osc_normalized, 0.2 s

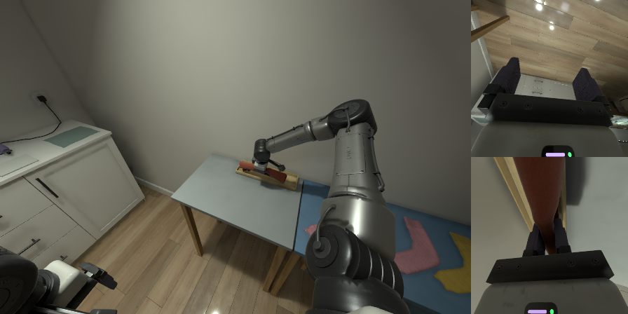R 248 -713 884, -3 -34 -94, 9 94 -34, 19. L 447 -37 1079, 0 0 -100, 0 100 0, 94. Base. Camera 187 -82 1445, 25 -75 -61, -95 -32 0

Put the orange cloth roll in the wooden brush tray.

[-0.102, -0.085, -0.052, -0.067, 0.013, 0.002, 0.77, 0.000, 0.000, 0.000, 0.000, 0.000, 0.000, -1.00, 0.000, 0.000, 0.000]
